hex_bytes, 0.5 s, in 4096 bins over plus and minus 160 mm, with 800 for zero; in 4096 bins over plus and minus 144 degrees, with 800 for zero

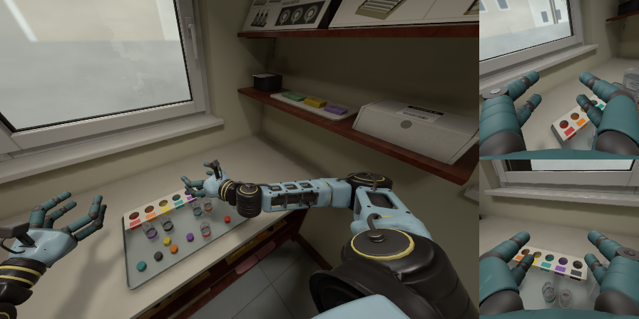R -143 378 401, -76 20 62, 63 0 77, 76, tips 19 -46 131, 19 46 131, -19 46 131, -19 -46 131. L -384 326 246, -4 1 100, 97 22 3, 52, tips 19 34 131, 19 -34 131, -19 -34 131, -19 34 131. Base. Head -34 37. Camera 602, 0 61 79, 100 0 0

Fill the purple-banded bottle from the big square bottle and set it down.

8048047F980080080052F8008008008008008008008008008008008006708697277DD7AD794894800800800800800800800800800800800800800800800800800
